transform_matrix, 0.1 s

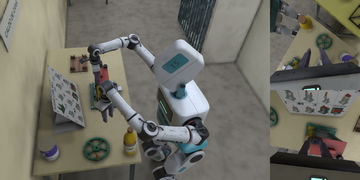R 466 -408 1021, 0 0 -100, -10 -100 0, 38. L 479 -36 1077, 0 0 -100, 83 55 0, 39. Base. Camera 646 814 2251, -24 -63 -73, -95 31 4
right matrix: 0.995 -0.097 -0.002 0.466 -0.097 -0.995 -0.001 -0.408 -0.002 0.001 -1.000 1.021; gripper: 0.038
left matrix: -0.554 0.833 0.000 0.479 0.833 0.554 -0.002 -0.036 -0.002 -0.001 -1.000 1.077; gripper: 0.039
base: 0.000 0.000 0.000

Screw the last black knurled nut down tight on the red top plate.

right matrix: 0.937 0.349 -0.001 0.466 0.349 -0.937 -0.002 -0.408 -0.002 0.001 -1.000 1.020
left matrix: -0.554 0.833 0.000 0.479 0.833 0.554 -0.002 -0.037 -0.002 -0.001 -1.000 1.077
